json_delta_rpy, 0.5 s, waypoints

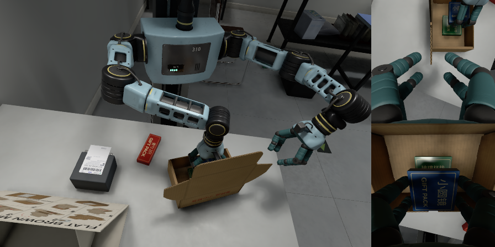R 514 -12 106, 5 0 -100, 3 -100 0, 67, tips 19 -41 131, 19 42 131, -19 42 131, -19 -41 131. L 599 174 244, 0 -50 -87, -100 -3 1, 34, tips 19 25 131, 19 -25 131, -19 -25 131, -19 26 131. Base. Camera 855 -255 770, -61 25 -75, 26 96 11

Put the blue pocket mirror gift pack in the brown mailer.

{"right": {"position": {"x": -0.3, "y": -0.8, "z": -51.4}, "grip": 0.47, "thumb": {"thumb_x": 0.0, "thumb_y": 8.4, "thumb_z": -0.6}, "index": {"index_x": 0.0, "index_y": -13.7, "index_z": -1.0}, "middle": {"middle_x": 0.0, "middle_y": -14.6, "middle_z": -1.0}, "ring": {"ring_x": 0.0, "ring_y": 13.4, "ring_z": -1.0}}, "left": {"position": {"x": -0.1, "y": 0.2, "z": 0.0}, "thumb": {"thumb_x": 0.0, "thumb_y": 0.2, "thumb_z": 0.0}, "index": {"index_x": 0.0, "index_y": -0.1, "index_z": 0.5}, "middle": {"middle_x": 0.0, "middle_y": -0.3, "middle_z": 0.3}, "ring": {"ring_x": 0.0, "ring_y": -0.1, "ring_z": 0.1}}}
